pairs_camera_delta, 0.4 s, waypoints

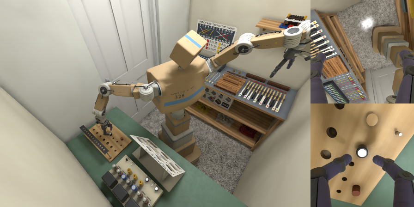R -419 259 1367, 7 66 75, 33 -72 61, 37, tips 0 -27 146, 0 26 147. L 738 -191 879, 8 66 74, -88 39 -26, 126, tips 0 75 146, 0 -74 147. Base. Camera 1227, -7 -66 -74

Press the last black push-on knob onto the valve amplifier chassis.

R: position x=+1 y=+15 z=+16 rotation rx=-0.6 ry=+0.1 rz=-0.1 grip=-1 index index_x=+0 index_y=+0 index_z=+0 | L: position x=+0 y=+0 z=+0 rotation rx=+0.0 ry=+0.0 rz=+0.0 | base forward=+0 left=+0 turn_left=+0.0
